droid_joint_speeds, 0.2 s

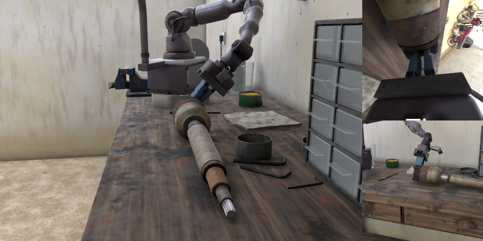R joints 2 77 -60 92 24 54 0, 227 -350 976, -62 -31 -72, -58 -44 68, 9. Camera 626 -1290 1169, -42 87 -25, 90 43 -2

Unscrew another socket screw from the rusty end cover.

[-0.33, 0.80, -0.28, -0.39, -0.48, 0.48, 0.65, 1.00]
